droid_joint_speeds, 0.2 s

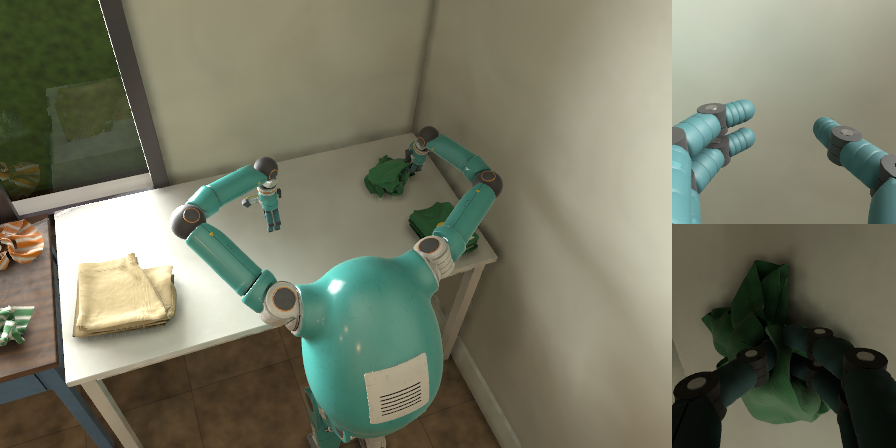R joints 97 88 -75 80 -87 64 19, 628 -462 104, 37 -1 -93, -93 3 -37, 0, tips 0 -9 146, 12 6 147, -12 6 147. L joints 136 67 -95 108 -66 83 66, 467 143 194, 0 1 -100, 100 1 0, 42, tips 0 30 146, 12 -29 147, -12 -29 147. Torso joints 401. Base. Camera -726 443 1608, 59 -27 -76, -37 -93 4

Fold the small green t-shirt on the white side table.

[0.15, 0.08, 0.10, 0.12, -0.01, 0.18, 0.08, 1.00, 0.000, 0.000, 0.000, 0.000, 0.000, 0.000, 0.000, 0.000, 0.000, 0.00, 0.00, 0.00, 0.00, 0.00, 0.00, 0.00, 0.67, 0.000, 0.000, 0.000, 0.000, 0.000, 0.000, 0.000, 0.000, 0.000, 0.000, 0.000, 0.000, 0.00]
